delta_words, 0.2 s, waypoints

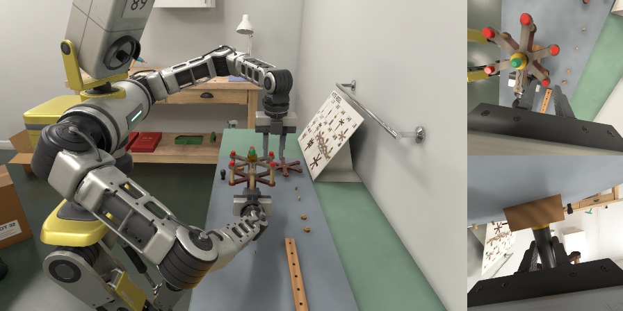R 58 542 831, 3 14 99, -100 0 3, 29. L 115 385 795, 0 100 1, 100 0 -3, 33. Base. Camera 1386, 0 44 90, 100 0 0

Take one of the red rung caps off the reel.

R tipaway 0 close 29 L down 3 tipaway 0 B500500500
